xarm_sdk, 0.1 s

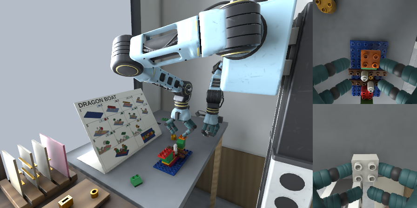R 189 -157 32, 0 1 -100, -9 -100 -1, 26, tips 19 -20 109, 19 22 109, -19 11 105, -19 -11 105. L 287 16 89, 1 0 -100, -100 -1 -1, 38, tips 19 27 112, 19 -28 112, -19 -27 112, -19 27 112. Base. Camera 11 646 421, 52 -81 -26, -84 -54 0
right.set_servo_cartesian([188.6, -156.6, 31.5, -179.7, 0.0, -5.2])
right.set_gripper_position(196)
right.move_thumb(18.5, -20.4, 108.7)
right.move_index(18.6, 21.6, 109.2)
right.move_middle(-18.6, 10.7, 104.8)
right.move_ring(-18.6, -10.9, 104.8)
left.set_servo_cartesian([286.7, 16.2, 88.7, -179.6, 0.1, -89.3])
left.set_gripper_position(292)
left.move_thumb(18.5, 27.0, 111.6)
left.move_index(18.6, -27.6, 111.9)
left.move_middle(-18.6, -26.9, 111.6)
left.move_ring(-18.6, 27.2, 112.1)
base.move(0.0, 0.0, 0.0)

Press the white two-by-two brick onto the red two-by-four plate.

right.set_servo_cartesian([184.6, -86.9, 48.1, -180.1, 0.1, 15.8])
right.set_gripper_position(80)
right.move_thumb(18.5, -14.4, 105.7)
right.move_index(18.6, 10.2, 102.8)
right.move_middle(-18.6, 11.0, 105.0)
right.move_ring(-18.6, -12.0, 105.2)
left.set_servo_cartesian([313.1, 75.3, 91.2, -179.7, 0.1, -89.2])
left.set_gripper_position(290)
left.move_thumb(18.5, 26.6, 111.1)
left.move_middle(-18.6, -26.7, 111.7)
left.move_ring(-18.6, 27.1, 112.3)
base.move(-0.1, 0.0, 0.0)
